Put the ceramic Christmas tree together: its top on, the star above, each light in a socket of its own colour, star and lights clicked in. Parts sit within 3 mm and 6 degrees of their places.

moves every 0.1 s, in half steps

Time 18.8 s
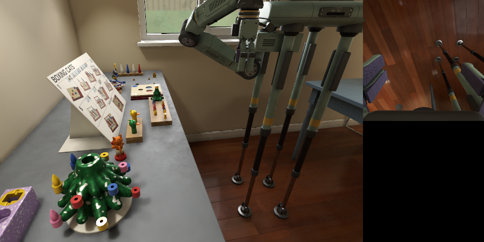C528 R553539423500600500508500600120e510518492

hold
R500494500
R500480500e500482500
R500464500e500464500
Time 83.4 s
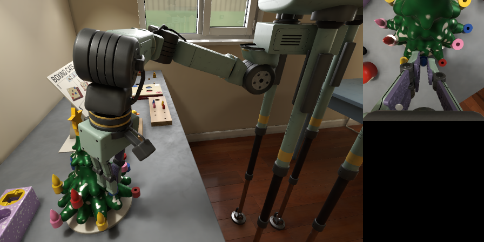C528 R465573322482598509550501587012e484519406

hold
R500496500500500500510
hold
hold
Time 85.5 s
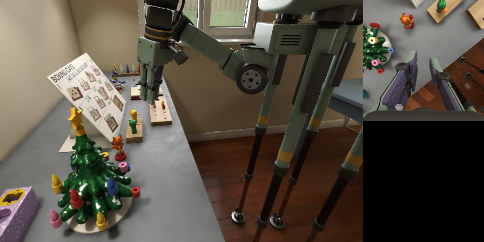C528 R480548380482598510552501585022e494509462

R502520642e570522631
R501526640e585518624
R501530644501504498500e608512620
R500534641501504498500e611526610
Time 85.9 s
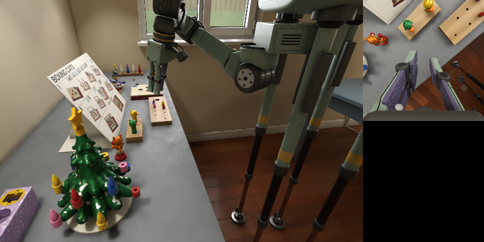C528 R480553410482598511554501584022e511514489

R499536636e619520595
R499540632503502499500e616526579
R498548633e626520566
R498554629503502499500e618530555
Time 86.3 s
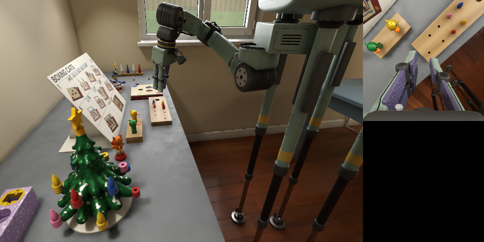C528 R480560434483598511555500583022e536520507

R498562620e600548546
R498566599500502500500e577560535
R498570574
R499566547
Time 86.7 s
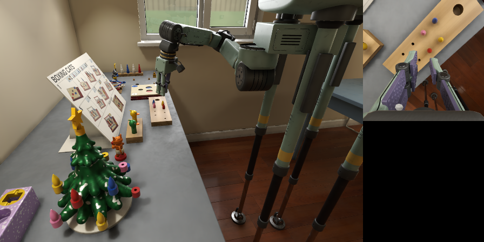C528 R480573458483598511556500583022e554530514

R500556525
R500540509
R499522502
hold
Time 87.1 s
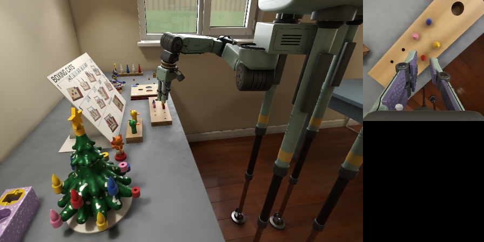C528 R480584463483598512556500583022e557536516

hold
hold
R500510500
R500522500
R502532501
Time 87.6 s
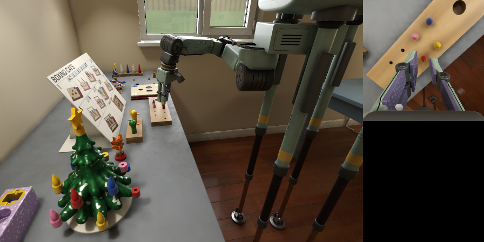C528 R480585463483598512556500583022e557537516

R502532501
R500530500
R501524498
R501514498
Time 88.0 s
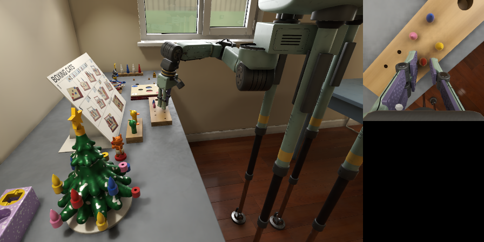C528 R480592463483598512556500583022e557540516

R500504500
hold
hold
R500500500502500501478
hold
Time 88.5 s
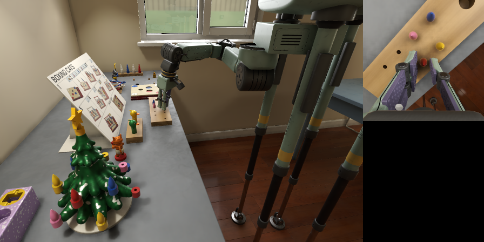C528 R480593463483598512556500583022e557540516

hold
hold
hold
hold
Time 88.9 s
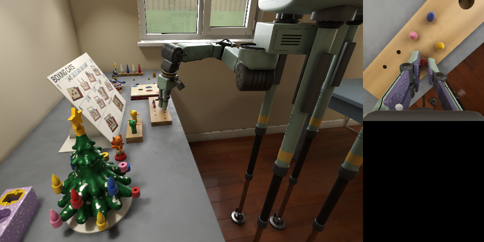C528 R480593463483598512556499583012e557540516

hold
hold
hold
hold
R500480500
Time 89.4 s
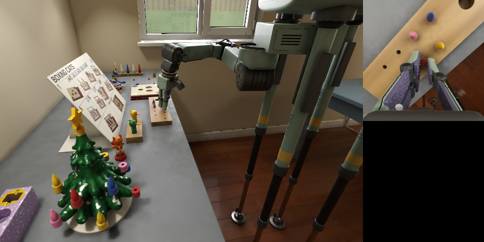C528 R480593463483598512556499583011e557540516

R499456497
R500428487500498500500
R500416466498496499500
R501412435498492499500
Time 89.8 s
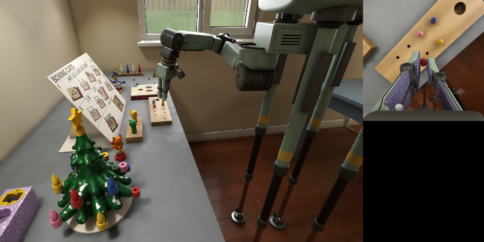C528 R480580460482598512555500583011e555533515

R501416402500488500500
R504432384501482498500
R506444369501476498500
R507460367498474499500
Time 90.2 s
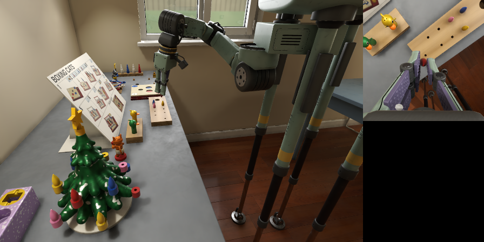C528 R481564433481598510543499590011e538520507

R505466361497474501500
R505474361498474499500
R504478363498474499500
R506484360498474499500e389492403
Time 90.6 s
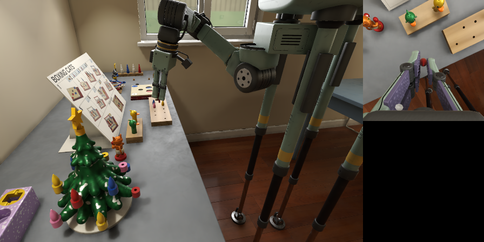C528 R482559409480598507528499596011e517510491

R504488359497474501500e392502393
R501496360497474501500e403504386
R501500360499474502500e412510377
R500508359500474500500e424512372
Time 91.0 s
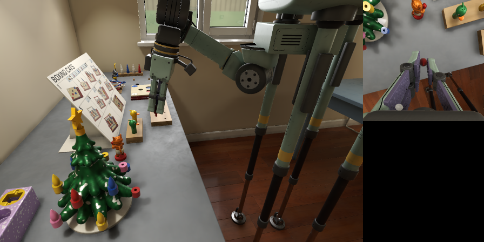C528 R483557375480598502507499600011e496510467

R496514361498476499500e444506376
R492520364497476501500
R488530364497478501500
R482542379497484501500
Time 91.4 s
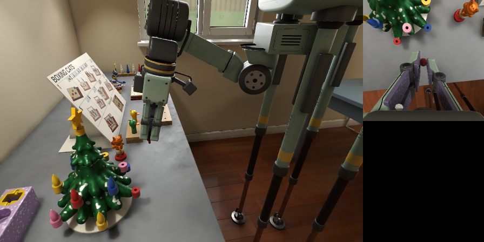C528 R481562347481598499491499600011e486512440

R477552396497490501500
R473556424498494504500
R472558446
R476550473
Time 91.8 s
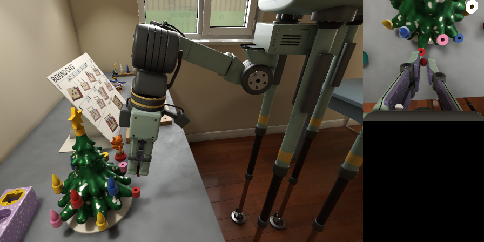C528 R477573332480598498487499599011e483517424

R481538489
R488522498
hold
hold
hold
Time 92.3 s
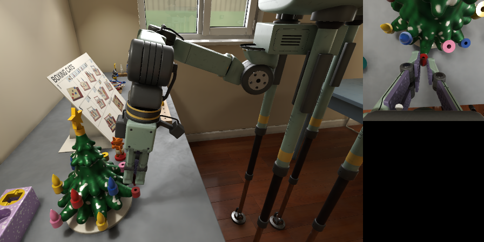C528 R475577331479598498487500599011e482520423

hold
R499508502
R499516502
R500520500
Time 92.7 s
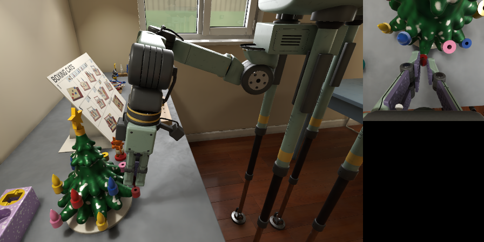C528 R475579331479598498487500599011e482520423

R500518500
R500516500
R500514500
R500508500
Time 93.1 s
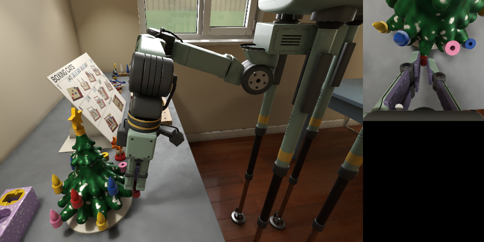C528 R475583331479598498487500599011e481522423

R500504500
hold
hold
R500506500
R500512500
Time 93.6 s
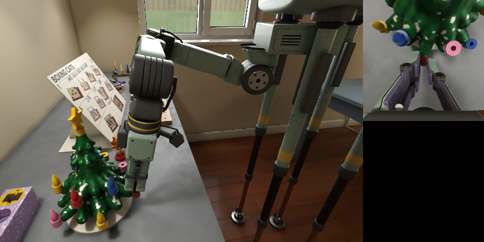C528 R475584331479598498487500599011e481522423

R500516500
R500514500
hold
hold
R499506502
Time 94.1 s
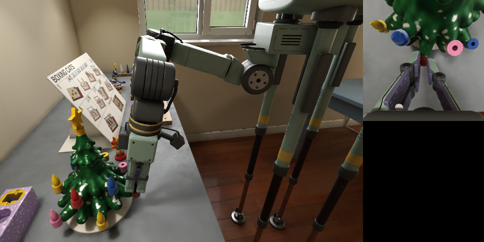C528 R475584331479598497487500599011e481523423

R499500502
R499498502
hold
hold
R500498500500500500510
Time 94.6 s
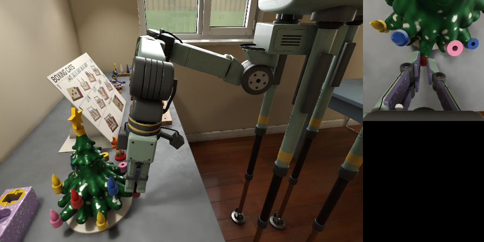C528 R475584331479598497487500599011e481523423

hold
hold
hold
hold
hold
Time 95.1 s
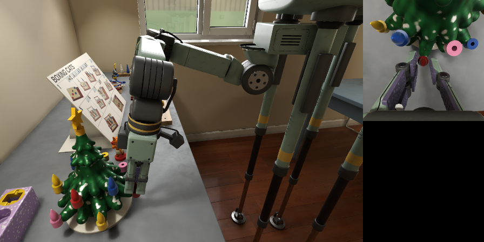C528 R475584331479598497487500599022e481523423

R508480502
R518458505
R527432517
R533416536
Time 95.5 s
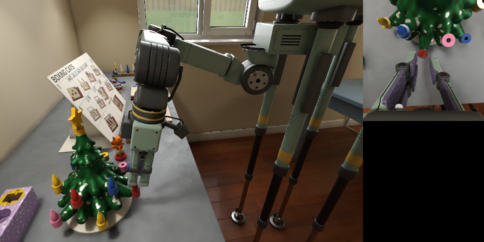C528 R478576332479598497487500599022e482518424

R528412570
R521420603501498498500
R511438627
R501454635501498498500
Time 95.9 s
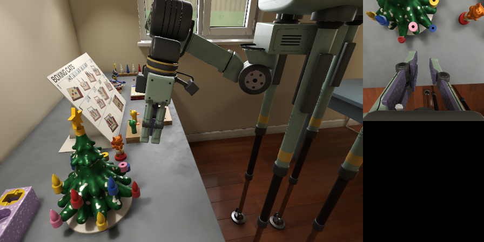C528 R482561348479598497486500599022e487511443

R493468642e534516635
R490478643503498499500
R485486644503498499500
R483492648
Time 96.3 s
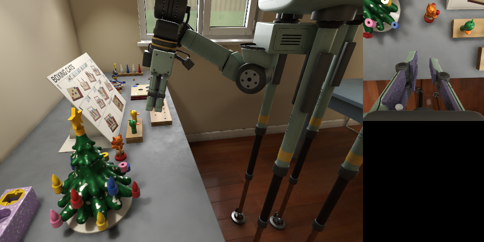C528 R481554377479598496485500599022e496516471

R481500647501498498500e590522624
R479506648e604518618
R480510646503498499500e613514605
R479518643e612524591
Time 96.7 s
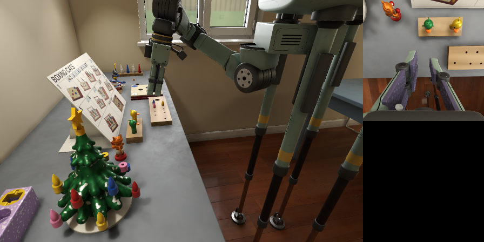C528 R477554407480598496484501599022e516521496

R477524642501498498500e617520578
R476532640501498498500e605532562
R477540638502498501500
R478550636502498501500
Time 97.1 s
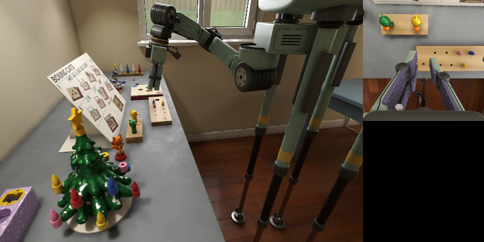C528 R473560437480598496482501598022e538529510

R481562622
R483570607
R486574579
R492570553
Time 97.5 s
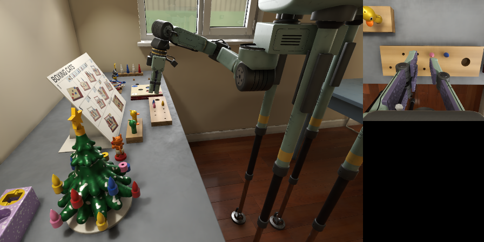C528 R469573461480598495481501598022e551542515

R496558528
R498542512
R498524504
hold
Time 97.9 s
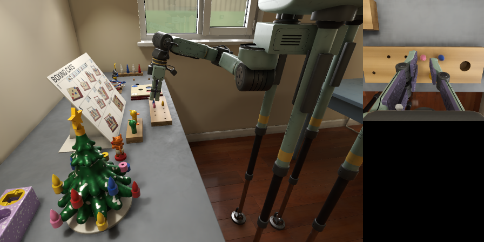C528 R468584466480598496481500598022e554548516

hold
hold
R501510498
R501522498
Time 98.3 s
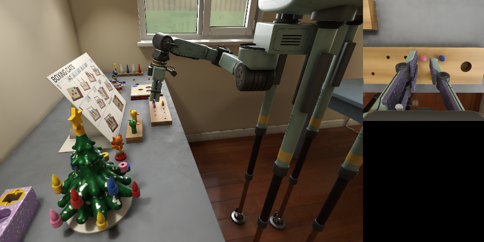C528 R468585466480598496481500598022e554548516

R500532500
R500534500
R500530500
R500524500
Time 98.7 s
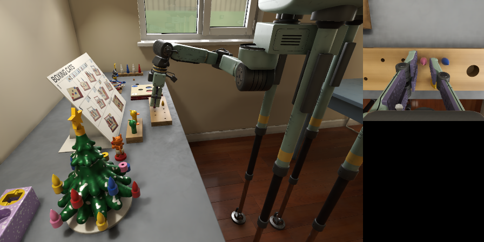C528 R468592466480598496481500598021e554552516

R500512500
hold
hold
R500500500500500500479
hold
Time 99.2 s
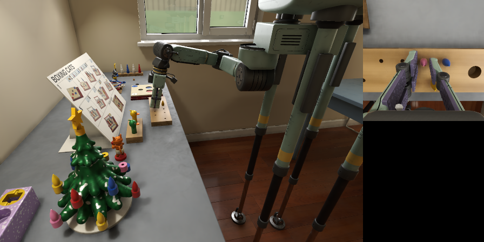C528 R468593466480598496481500598019e555553516

hold
hold
hold
hold
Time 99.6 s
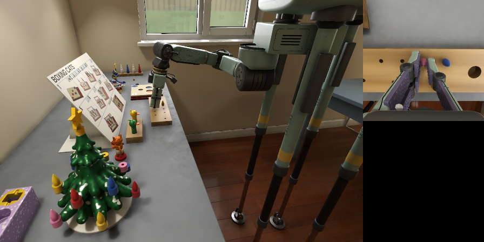C528 R468593466480598496481500598011e555553516

hold
hold
R500480500
R501458498
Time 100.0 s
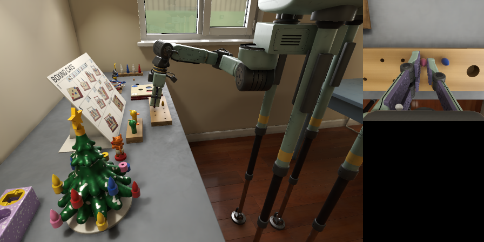C528 R468592466480598496481500598011e555552516

R500432488
R501416473
R502410442500498500500
R505414412500496500500
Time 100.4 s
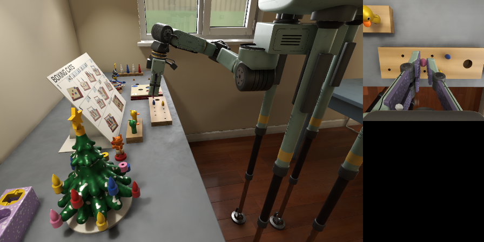C528 R468575460480598496481500598011e549542515

R507424392500494500500
R508434381500492500500
R508448377500492500500
R507452370498492499500
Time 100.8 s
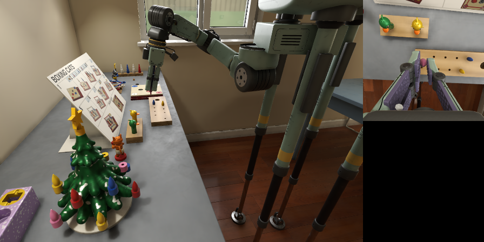C528 R470561436480598496476499597011e533529508

R508458368498494499500
R508462368498494499500
R507470370499492502500
R507474370497492501500
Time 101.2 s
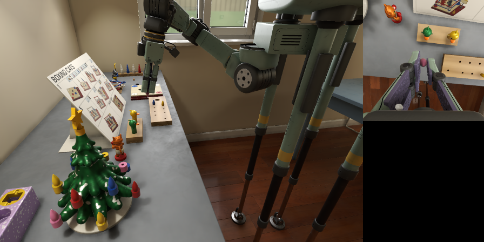C528 R472552405480598495471499596011e515516493

R506480369498492499500
R504484363498492499500e416480395
R501492364499492502500e418492387
R499500365499494502500e429496384
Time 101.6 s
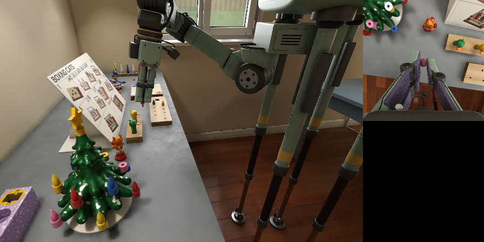C528 R473550381481598494466499594011e498510471

R494508365499494502500e431514376
R489520369497494501500e441522379
R485534380
R480542398499498502500
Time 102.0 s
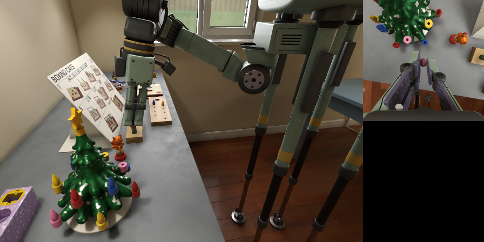C528 R471554351481598494463499593011e487512446

R479550422499498502500
R477554446
R480548471
R483536486
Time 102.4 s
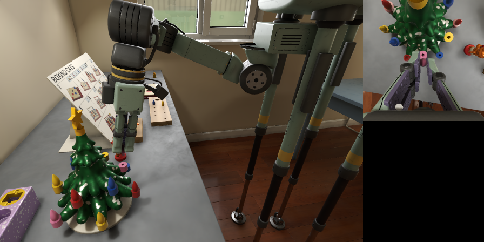C528 R467564340481598493462499593011e483516434

R489520496
hold
hold
hold
R502506501
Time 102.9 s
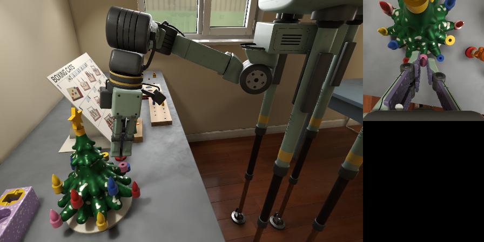C528 R466566340481598493462499593011e483518434

R502514501
R499518502
R499518502
R500518500
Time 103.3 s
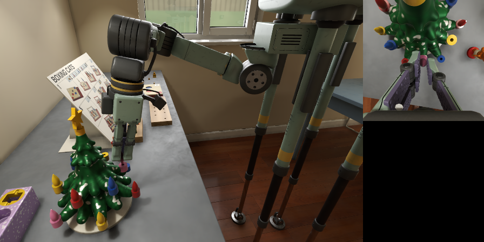C528 R466569340481598493462499593011e482519434

R500516500
hold
R500502500
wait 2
R500508500
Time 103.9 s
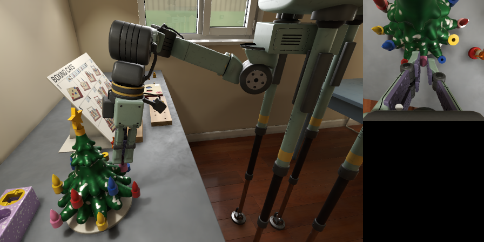C528 R466571340481598493462499593011e482520435

R500514500
R500516500
R500514500
R500514500
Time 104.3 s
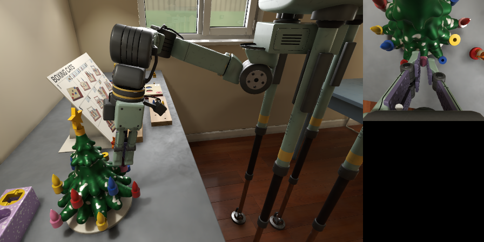C528 R466572340481598493462499593011e482521435

hold
R499506502
R499500502
R500498500
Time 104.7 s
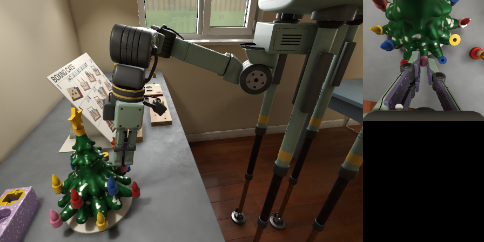C528 R466572340481598493462499593011e482520435

hold
hold
R500498500500500500510
hold
hold
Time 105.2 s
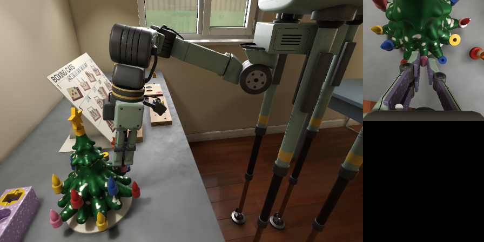C528 R466572340481598493462499593015e482520435

hold
hold
hold
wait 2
R507480504
